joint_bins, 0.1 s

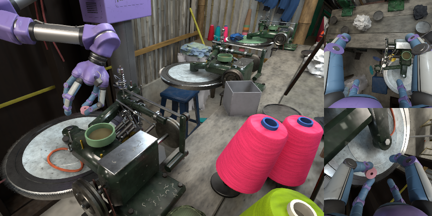R joints -29 69 132 98 -140 -102, 263 -498 877, -23 -44 -87, -93 -17 34, 72, tips 0 -33 178, 59 0 184, 0 59 184, -32 5 177. L joints 24 116 135 -112 87 -28, 474 417 1282, 54 20 -82, 62 -75 23, 195, tips 0 110 179, 110 0 179, 0 -110 179, -110 0 179. Camera 895 -852 1260, -50 70 -52, 82 57 -3

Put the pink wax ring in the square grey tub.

134 134 127 124 132 123 81 128 128 128 128 128 128 128 128 128 128 128 128 128 128 128 128 127 128 255 128 128 128 128 128 128 128 128 128 128 128 128
